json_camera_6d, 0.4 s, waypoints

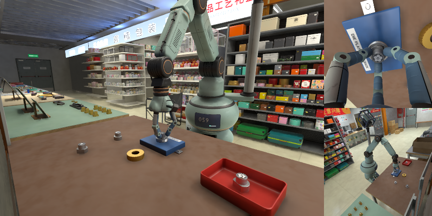R -1 98 650, 2 98 20, -100 3 -3, 25, tips 0 -21 147, 18 10 147, -17 10 146. Base. Camera 280, -1 -98 -20
{"arm": {"position": [-0.001, 0.098, 0.650], "rotation": [0.030, 0.199, -0.980, -0.999, 0.028, -0.025], "gripper": 0.025, "thumb": [0.000, -0.021, 0.147], "index": [0.018, 0.010, 0.147], "middle": [-0.017, 0.010, 0.146]}, "base": [0.000, 0.000, 0.000]}

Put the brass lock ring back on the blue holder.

{"arm": {"position": [-0.006, 0.074, 0.640], "rotation": [0.113, 0.196, -0.974, -0.993, 0.044, -0.106], "gripper": 0.074, "thumb": [0.000, -0.046, 0.147], "index": [0.039, 0.023, 0.147], "middle": [-0.039, 0.022, 0.147]}, "base": [0.000, 0.000, 0.000]}
